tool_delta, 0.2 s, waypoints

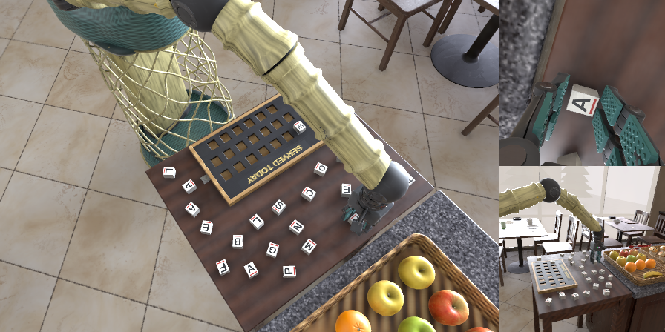R 243 867 290, 0 100 0, -63 0 78, 41. Base. Camera 1768, -4 89 46, 100 4 0

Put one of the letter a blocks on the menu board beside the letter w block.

R500501502500500501482 B500500500
